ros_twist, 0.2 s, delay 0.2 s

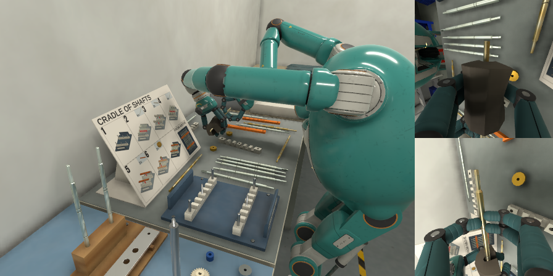R 491 -109 125, 72 4 -69, -69 2 -72, 2, tips 0 -11 129, 12 8 130, -12 9 130. L 467 21 103, -54 1 -84, 84 0 -54, 12, tips 0 18 146, 12 -11 147, -12 -11 147. Base. Camera 128 962 554, 35 -83 -43, -92 -39 1

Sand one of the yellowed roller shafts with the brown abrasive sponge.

right_twist: {linear: {x: 0.000, y: 0.000, z: 0.000}, angular: {x: 0.00, y: 0.25, z: 0.00}}
right_gripper: {position: 0.000}
right_thumb: {thumb_x: 0.000, thumb_y: 0.000, thumb_z: 0.000}
right_index: {index_x: 0.000, index_y: 0.000, index_z: 0.000}
right_middle: {middle_x: 0.000, middle_y: 0.000, middle_z: 0.000}
left_twist: {linear: {x: 0.007, y: 0.053, z: -0.005}, angular: {x: -0.01, y: -0.27, z: 0.00}}
left_gripper: {position: 0.000}
left_thumb: {thumb_x: 0.000, thumb_y: 0.000, thumb_z: 0.000}
left_index: {index_x: 0.000, index_y: 0.000, index_z: 0.000}
left_middle: {middle_x: 0.000, middle_y: 0.000, middle_z: 0.000}
cmd_vel: {linear: {x: 0.000, y: 0.000}, angular: {z: 0.00}}
